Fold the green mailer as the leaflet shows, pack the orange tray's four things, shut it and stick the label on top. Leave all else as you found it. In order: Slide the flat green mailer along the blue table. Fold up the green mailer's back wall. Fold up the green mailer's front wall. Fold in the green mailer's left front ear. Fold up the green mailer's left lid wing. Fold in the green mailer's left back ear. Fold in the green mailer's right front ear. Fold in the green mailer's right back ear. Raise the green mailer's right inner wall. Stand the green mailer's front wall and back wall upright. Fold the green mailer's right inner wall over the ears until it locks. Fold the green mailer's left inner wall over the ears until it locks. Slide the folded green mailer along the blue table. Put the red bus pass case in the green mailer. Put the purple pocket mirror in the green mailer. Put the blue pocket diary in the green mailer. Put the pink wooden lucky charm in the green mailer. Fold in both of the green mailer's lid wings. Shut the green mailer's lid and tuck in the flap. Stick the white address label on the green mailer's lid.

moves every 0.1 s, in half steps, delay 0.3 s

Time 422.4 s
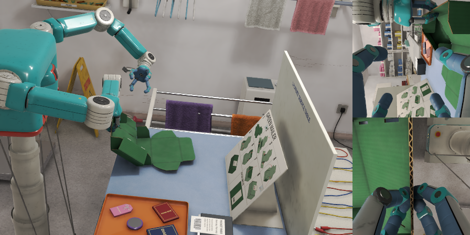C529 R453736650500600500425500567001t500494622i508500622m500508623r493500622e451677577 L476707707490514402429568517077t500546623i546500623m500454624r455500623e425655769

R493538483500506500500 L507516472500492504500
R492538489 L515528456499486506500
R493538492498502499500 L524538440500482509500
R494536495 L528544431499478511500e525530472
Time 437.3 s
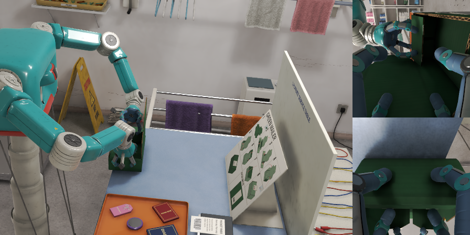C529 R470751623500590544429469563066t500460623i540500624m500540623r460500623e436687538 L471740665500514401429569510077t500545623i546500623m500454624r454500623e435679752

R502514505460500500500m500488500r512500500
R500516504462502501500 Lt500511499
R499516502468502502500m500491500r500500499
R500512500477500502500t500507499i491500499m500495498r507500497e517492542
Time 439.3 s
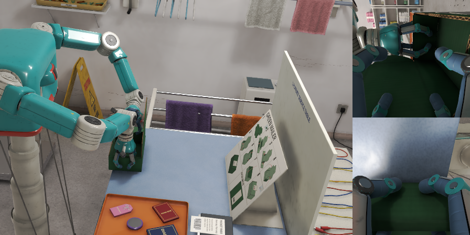C529 R470758622501600500430500571029t500478620i519500619m500520620r480500620e446683557 L471740665500514401429569510078t500546623i546500623m500454624r455500622e435679752

Rt500506498i491500497m500490496r511500496
Rt500506498i490500496m500489495r512500495
Rt500505499m500490496
Rt500501500i495500498m500495498r506500497
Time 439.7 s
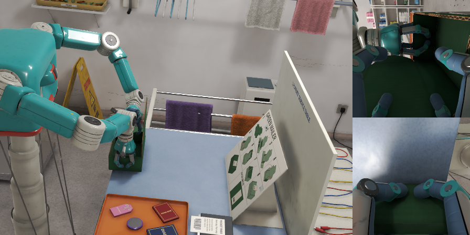C529 R470758622501600500430500571014t500486618i513500618m500513618r487500619e446683557 L471739665500514401429569510078t500546623i546500623m500454624r454500623e435679752

Rt500494503i504500502m500504502r496500501
Rt500489504i511500504m500511504r489500503
Rt500489504i512500505m500512504r488500504 Lt500510500
Rm500511504r489500504
Rt500497501m500508502r492500502
Ri501500500m500506501r494500501 Lr488500499
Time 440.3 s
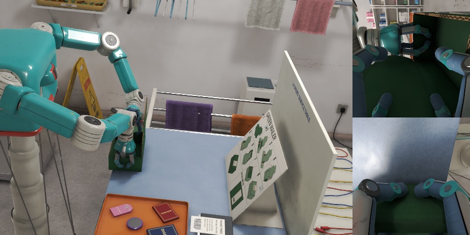C529 R470758622501600500430501571025t500480622i518500621m500519621r482500621e446683557 L471739665500514401429569510078t500546623i546500623m500454624r454500623e435679752

Lt500509499
R502498501m500501500r499500500
Lt500508499
R504498502499500497500m500498500r502500500
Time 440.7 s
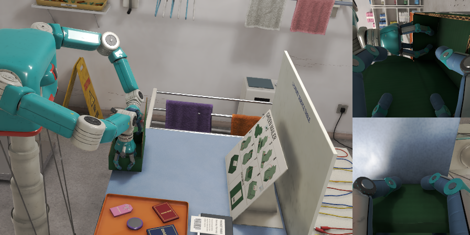C529 R470758622501600500430500571040t500475623i525500623m500528624r472500624e446683557 L471739665500514401429569510079t500547624i546500623m500454624r454500623e435679752

R504498500499500493500
R508494502499502484500t500501500m500497500r503500500
R513492500500504478500m500496499r503500500
R517494502498504472500m500496499r503500500
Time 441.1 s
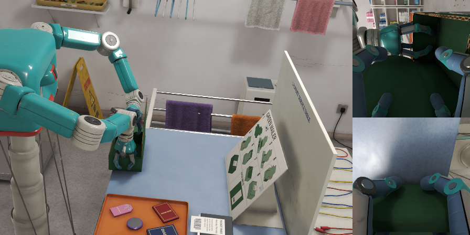C529 R471758622502600500430502571041t500475623i524500623m500529624r472500624e446683557 L471740665500514401429569510078t500546623i546500623m500454624r454500624e435679752

R516494499497504470500m500496499r503500500 Lt500508499r489500499
R515494501498502468500m500496499r503500499
R513494500499502466500
R512496499498502465500 Lt500509499
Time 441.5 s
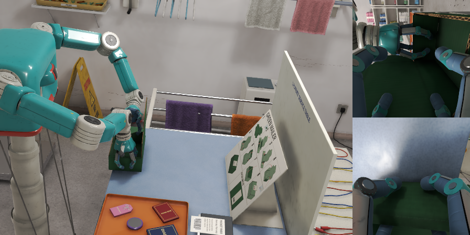C529 R474757622520598499433514573037t500476623i524500623m500526624r474500624e446682556 L471740665500514401429569510078t500546623i546500623m500454624r454500624e435679752

R512496499498502465500t500504500i496500500m500498499r505500500 Lr489500498
R511496501498502465500t500505500i495500500m500499500r505500500
R508498502498502468500t500505500i495500500r505500500
R504498500498502472500t500505500i495500500r499500500
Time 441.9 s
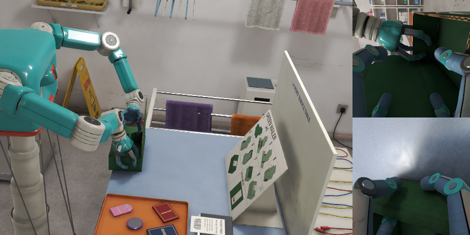C529 R477755622543590497440531574036t500476623i524500623m500526623r476500623e446684556 L471740665500514401429569510077t500545623i546500623m500454624r454500624e435679752

R503498499499500475500t500505500i495500500 Lr488500498
R503500499499500479500t500505500i495500500
R502502501498500486500t500505500i495500500 Lr487500498
R502502501497500492500t500501499i498500499m500497499r502500499 Lt500510499
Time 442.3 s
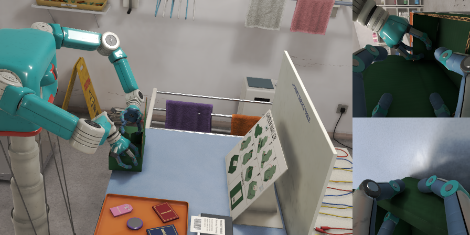C529 R479755622562578496450544574030t500482623i519500623m500526624r480500623e445687557 L471740665500514401429569510077t500545623i546500623m500454624r455500623e435679752

R502504501t500504497i493500496m500491497r508500497
R502506501t500509495i487500493m500485494r514500494
R502506501t500511494i485500492m500483493r516500493
R501506503m500489495
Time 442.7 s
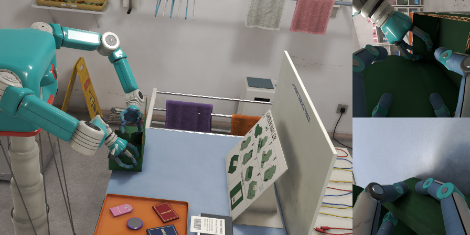C529 R479755622570572495454550574027t500485623i516500623m500525623r479500623e445689558 L471740665500514401429569510077t500545623i546500623m500454624r455500623e435679752

R501506503m500493497r511500495
R501508503 Lt500510499r487500499
hold
Lr487500499
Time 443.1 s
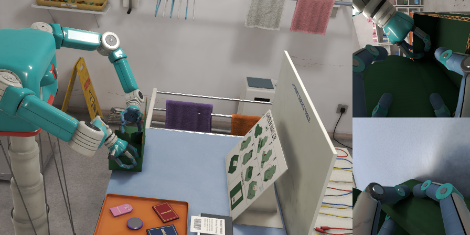C529 R479756622569572495454550574012t500489621i512500621m500514619r485500621e444689558 L471740665500514401429569510077t500545623i546500623m500454624r455500623e435679752

hold
hold
Lt500511499r488500498
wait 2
R499510502
Rt500507497i489499495m501493497r510499495 Lr488500498
R499512502i489499495r510499495
R499514502i489499495m501493496r511499495
R499516502i489499495r510498496 Lr488500498
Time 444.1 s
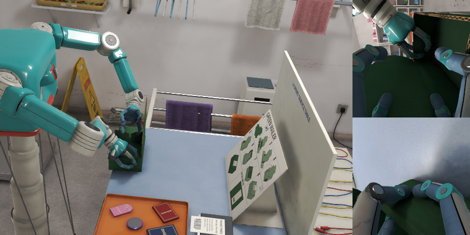C529 R479756622569572495454550574012t500489621i512500621m500514619r485500621e444690558 L471740665500514401429569510078t500546623i546500623m500454624r454500623e435679752

R500518500i490499495m501493496r510498495
R500522500i488500493m500494497r511500494 Lr489500498
R500524500
R500526500
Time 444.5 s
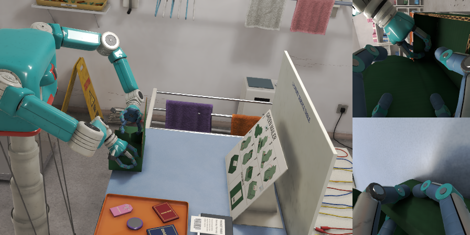C529 R479756622569572495454549574012t500489621i512500621m500514619r485500621e444690558 L471740665500514401429569510078t500546623i546500623m500454624r454500623e435679752

R500528500 Lr489500499
hold
hold
R500528500
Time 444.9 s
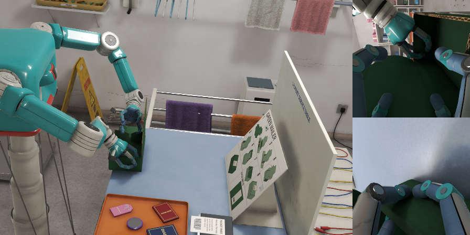C529 R479756622569572495454549574012t500489621i511500620m500514619r485500621e444690558 L471739665500514401429569510078t500546623i546500623m500454624r454500623e435679752

Lr490500499
Lt500511500
hold
Lr491500499
hold
R504500500500500500500 Lt500510499
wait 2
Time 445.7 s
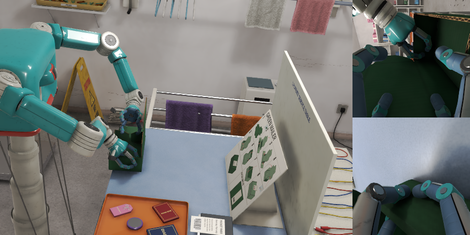C529 R479756622569572495454549574012t500489621i511500620m500514619r485500620e444690558 L471739665500514401429569510079t500547624i546500623m500454624r454500623e435679752

hold
hold
R502500501500500500500 Lt500509498
hold
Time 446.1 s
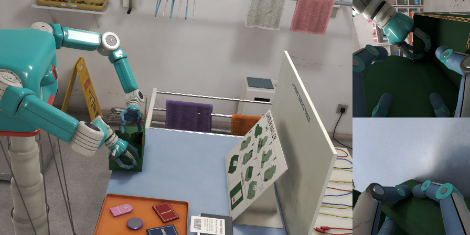C529 R479756622569572495453549574012t500489621i511500620m500514619r485500621e444689558 L471740665500514401428569510079t500547624i546500623m500454624r455500623e435679752

hold
hold
R502498501500500500500 Lr488500499
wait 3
Rt500506497i490500495m500494497r510500496
Rt500503499i496500498m500497499r504500499
